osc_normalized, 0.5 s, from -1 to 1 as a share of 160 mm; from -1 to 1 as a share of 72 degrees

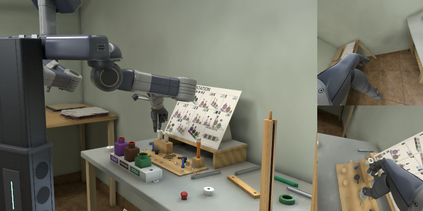R 586 -154 157, 0 0 -100, 96 27 0, 44, tips 15 17 124, 24 76 125, 6 76 125, -10 40 65, -22 39 60. L 543 458 329, 0 0 -100, -100 0 0, 96, tips 15 12 123, 21 -106 124, 4 -106 125, -13 -107 122, -28 -104 102. Base. Camera -936 -930 564, 88 44 -17, 45 -89 0

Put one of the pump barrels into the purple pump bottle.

[0.452, -0.085, -0.036, 0.005, 0.007, -0.007, 0.08, 0.000, 0.000, 0.000, 0.000, 0.000, 0.000, 0.000, 0.000, 0.000, 0.000, 0.000, 0.000, 0.000, 0.000, 0.000, 0.000, 0.000, 0.000, 0.000, 0.000, 0.000, -1.00, 0.000, 0.000, 0.000, 0.000, 0.000, 0.000, 0.000, 0.000, 0.000, 0.000, 0.000, 0.000, 0.000, 0.000, 0.000, 0.000, 0.000, 0.000]
